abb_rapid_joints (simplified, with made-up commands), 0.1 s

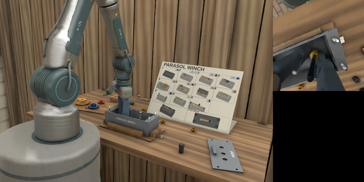R joints -6 18 140 1 22 31, 373 35 47, 0 0 -100, 44 90 1, 27. Torso joints 169. Base. Camera -350 -740 465, 70 67 -27, 70 -72 4
MoveAbsJ [-5.7,18.0,139.8,0.5,21.8,31.2], v10, fine, tool0;
g_MoveTo 26.6;
Set_torso [168.9];
Set_base [0.0,0.0,0.0];

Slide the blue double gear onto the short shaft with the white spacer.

MoveAbsJ [-5.9,16.8,139.7,0.5,23.2,31.4], v50, fine, tool0;
Set_base [0.1,0.0,0.0];
